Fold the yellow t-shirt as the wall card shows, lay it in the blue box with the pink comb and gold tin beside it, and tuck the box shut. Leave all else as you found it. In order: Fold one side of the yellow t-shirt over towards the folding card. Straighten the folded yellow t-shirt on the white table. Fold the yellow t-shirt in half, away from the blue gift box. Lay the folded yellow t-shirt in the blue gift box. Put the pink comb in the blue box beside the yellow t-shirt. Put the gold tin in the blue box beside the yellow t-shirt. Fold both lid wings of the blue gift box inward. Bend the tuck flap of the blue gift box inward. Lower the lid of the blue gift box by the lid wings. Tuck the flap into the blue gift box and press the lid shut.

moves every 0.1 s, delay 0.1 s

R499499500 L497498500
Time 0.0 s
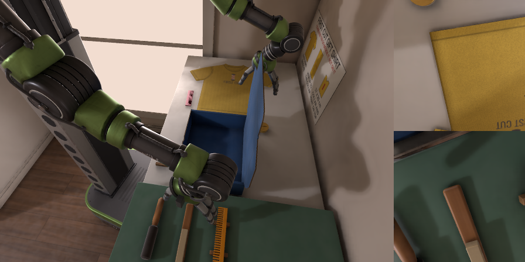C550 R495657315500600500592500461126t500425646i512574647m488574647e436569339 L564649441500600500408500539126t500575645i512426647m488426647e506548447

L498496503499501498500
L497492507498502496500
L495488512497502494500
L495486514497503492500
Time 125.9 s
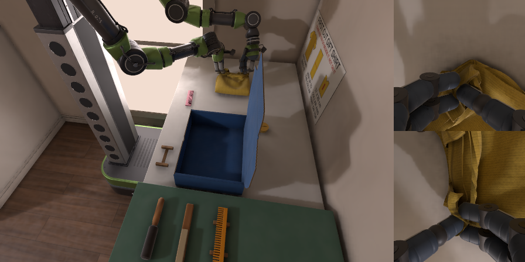C550 R531671503525596515481520404000t500495642i512508645m488506644e439610434 L560671499486599500535505407000t500506641i512492644m488493644e476602523

hold
hold
R498495497 L498495497
R498491495 L498491494
R497488492 L498488492
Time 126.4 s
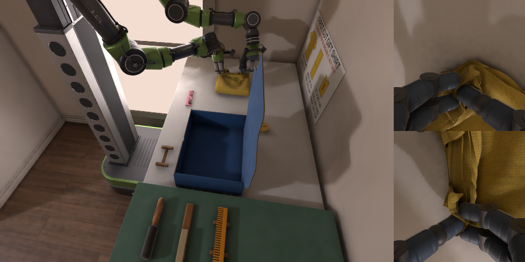C550 R531670502525596515481520404000t500495642i512508645m488506644e438610434 L560671499486599500535505407000t500506641i512492644m488493644e476603523

R497487491 L497487490
R497489489 L497488489
R497491488 L497490488
R497494487 L497494488
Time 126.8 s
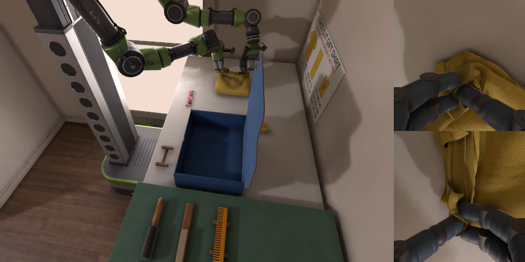C550 R530666499525596515481520404000t500495642i512508645m488506644e437611432 L560667496486599500535505407000t500506641i512492644m488493644e475603522

R497497487 L497497487
R498501488 L497501487
R498505489 L497505489
R498508493 L498508493
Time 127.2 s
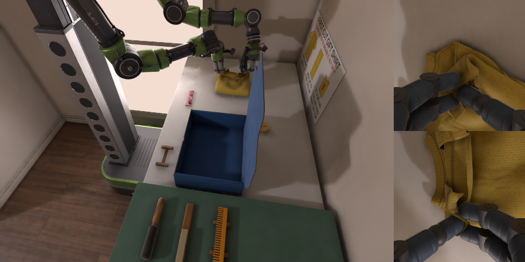C550 R530666495525596515481521404000t500495642i512508645m488506644e435612430 L559667492486599500535505407000t500506641i512492644m488493644e475603520

R498510497 L499510497
R499511502 L499510501
R499510504 L499510504
R499506504 L500506504
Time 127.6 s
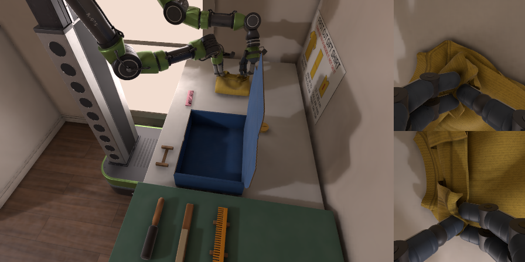C550 R529669494525596515481520404000t500495642i512508645m488506644e435612430 L559670491486599500535505407000t500506641i512492644m488493644e475603520

R499503502
hold
hold
hold
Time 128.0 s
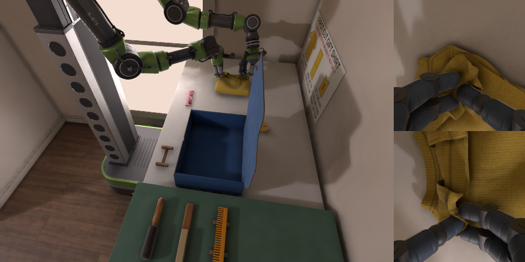C550 R529671495525596515481520404000t500495642i512508645m488506644e435612431 L559671492486599500535505407000t500506641i512492644m488493644e476603520

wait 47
R500496503 L499496503
R500493506 L500493506
R501491510 L501491510
R501490512 L501491512
R502491514 L501492514
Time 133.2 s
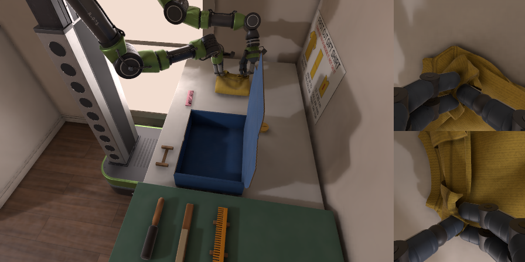C550 R530669497525596515481520404000t500495642i512508645m488506644e436611432 L559670494486599500535505407000t500506641i512492644m488493644e475603521

R502493516 L501493515
R502496517 L502496517
R502499518 L502498518
R502501518 L503501519
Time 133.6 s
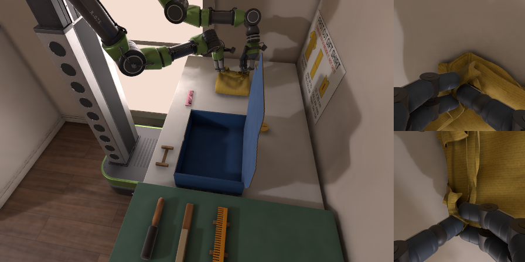C550 R531667503525596515481520404000t500495642i512508645m488506644e439610435 L560668499486599500535505407000t500506641i512492644m488493644e476603524

R502504518 L503504518
R502506515 L502506516
R501507511 L501507511
R500509507 L500509507
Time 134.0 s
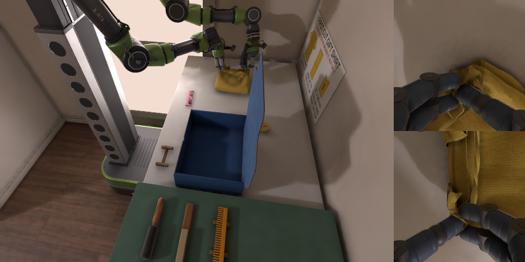C550 R532669509525596515481520404000t500495642i512508645m488506644e442608438 L561669505486599500535505407000t500506641i512492644m488493644e477602525

R499509504 L499509504
R499507501 L499507501
hold
L499500499
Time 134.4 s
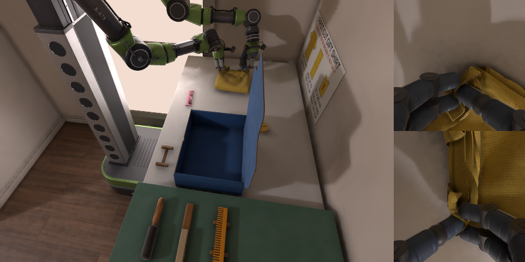C550 R532671510525596515481520404000t500495642i512508645m488506644e443608439 L561672507486599500535505407000t500506641i512492644m488493644e477602526

hold
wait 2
R499499500t500515492i500485493m500488495 L499499500t500485492i500513494m500513494
R499499502t500512494i500488495m500491496 L499499501t500487493i500512495m500512495
Rt500507497i500492497m500495498 L499499502t500492496i500508497m500508497
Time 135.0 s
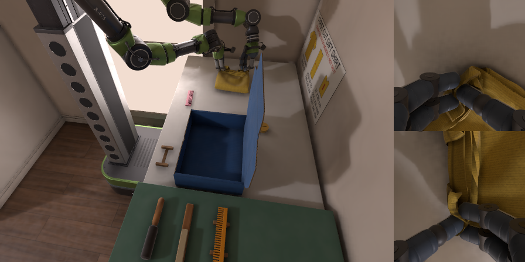C550 R532672510525596515481520404000t500495642i512508645m488506644e443608439 L561673507486599500535505407000t500506641i512492644m488493644e477602526

R499499503t500497501i500501500m500503501 Lt500503501i500498500m500497500
R500499502t500488503i500508501m500510502 L499498502t500511504i500492502m500490502
R500498503t500488503 Lt500512504i500491502m500489502
Rt500486503i500511502m500512502 L500499502t500513503i500489502m500489502
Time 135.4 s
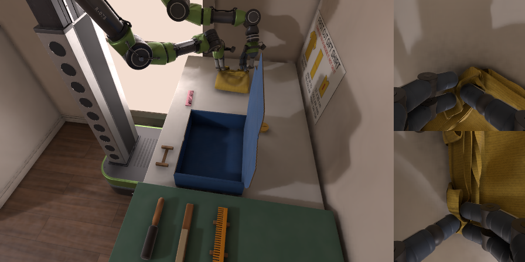C550 R532672512525596515481520404010t500486644i512513646m488513646e443607439 L561672508486599500535505407011t500514645i512486646m488486646e477602526

R499498502t500494501i500506501m500506501 L500499502t500506501i500494501m500494501
R499499502t500493500i500507500m500507500 Lt500506500i500493500m500494500
R499499503t500496500i500505500 L499498502t500504500
Li500497500m500497500
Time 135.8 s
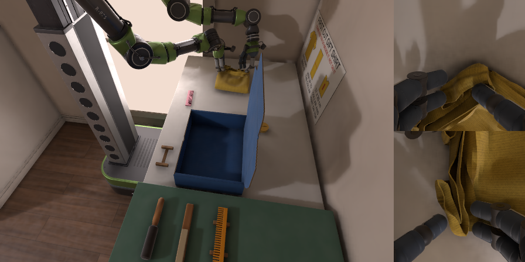C550 R532672513525596515481520404027t500477645i512521647m488521646e444607440 L562672508486599500535505407027t500523645i512478646m488479646e478602526

R500498502 L499498502
R500498502
R500496502 L499497502
R499489501 L499489501
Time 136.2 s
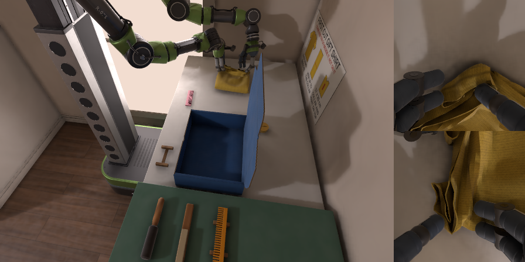C550 R533671513525596515481520404029t500476645i512523647m488523646e444607440 L562672509486599500535505407030t500524646i512477647m488478646e478602527

R499481500 L499481500
R498475499 L499474499
R498471497 L498471498
R497467488 L498466494
